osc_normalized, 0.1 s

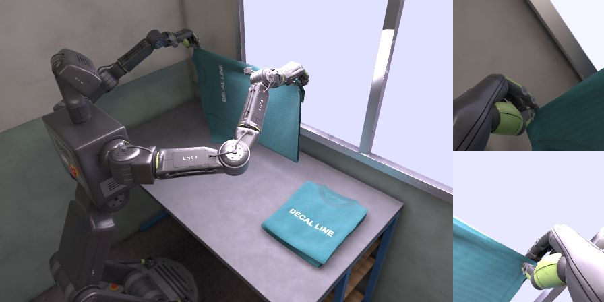R 731 -307 469, 61 -1 -79, 79 -2 61, 0, tips 15 45 121, 16 60 125, 4 57 125, -12 52 122, -28 53 109. L 736 313 471, 61 -2 -80, -80 1 -61, 0, tips 17 -50 120, 26 -55 125, 5 -54 125, -12 -50 122, -27 -51 109. Base. Camera -240 -1030 1061, 51 62 -60, 73 -68 -7

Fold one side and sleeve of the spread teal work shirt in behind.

[0.041, 0.002, 0.050, -0.003, -0.049, 0.008, 1.00, 0.000, 0.000, 0.000, 0.000, 0.000, 0.000, 0.000, 0.000, 0.000, 0.000, 0.000, 0.000, 0.000, 0.000, 0.000, 0.040, 0.002, 0.050, 0.002, -0.045, 0.007, 1.00, 0.000, 0.000, 0.000, 0.000, 0.000, 0.000, 0.000, 0.000, 0.000, 0.000, 0.000, 0.000, 0.000, 0.000, 0.000, 0.000, 0.000, 0.000]
